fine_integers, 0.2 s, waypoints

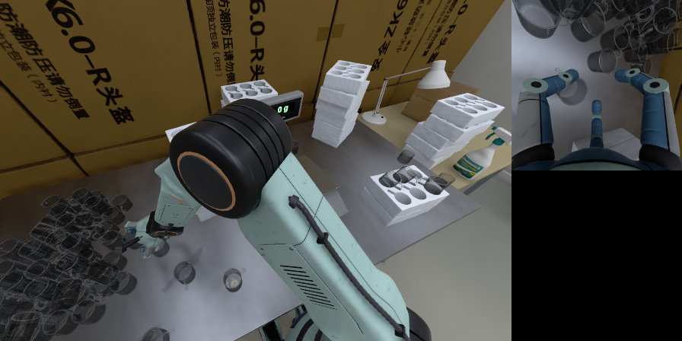R 438 423 893, 38 54 -75, 92 -19 33, 61, tips 0 -39 147, 33 20 146, -34 20 146. Base. Head -22 47. Camera 47 180 1505, 63 -26 -73, -38 -93 0
43801,42278,89341,-20719,-18989,-10285,6136,0,-3869,14663,3322,1952,14634,-3353,1956,14644,0,0,0,-3867,8198

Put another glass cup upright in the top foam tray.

43718,42159,90002,-20389,-19833,-9637,6229,0,-3902,14669,3372,1993,14631,-3406,1999,14643,1,-32,0,-3746,8221
